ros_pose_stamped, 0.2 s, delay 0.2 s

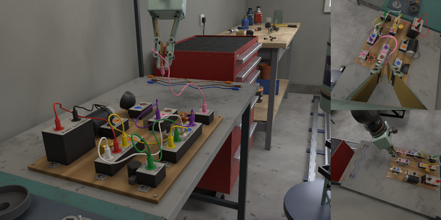R 822 30 192, 18 36 -92, 92 -39 3, 11. Base. Camera 1008 1031 397, -17 -92 -34, -98 20 -5
pose: {position: {x: 0.8219, y: 0.0296, z: 0.1916}, orientation: {x: -0.813, y: -0.544, z: -0.179, w: 0.102}}
gripper: {position: 0.0110}
base: {forward: 0.0000, left: 0.0000, turn_left: 0.000}

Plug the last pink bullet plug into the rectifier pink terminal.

pose: {position: {x: 0.8359, y: 0.1046, z: 0.1672}, orientation: {x: -0.842, y: -0.460, z: -0.254, w: 0.127}}
gripper: {position: 0.0005}
